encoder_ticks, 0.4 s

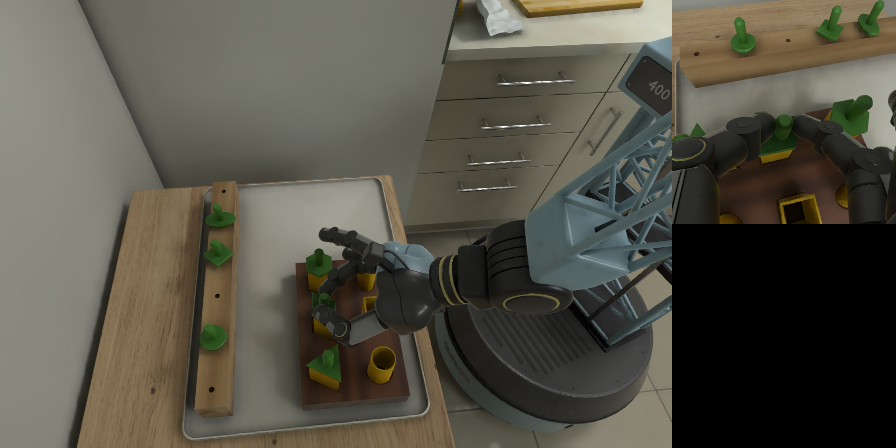R joints -31 51 -21 124 49 -35 96, 730 -10 130, 64 -45 -62, -56 -83 1, 12, tips 0 -19 175, 30 98 176, 0 17 177, -30 99 175. Torso joints 572. Camera 844 246 709, -25 -53 -81, -92 40 2
1690,2625,1812,3462,2602,1649,3139,12,0,-19,175,30,98,176,0,17,177,-30,99,175,572

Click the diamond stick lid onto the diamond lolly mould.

1687,2611,1807,3467,2607,1656,3129,20,0,-24,175,30,106,172,0,22,177,-30,106,171,572
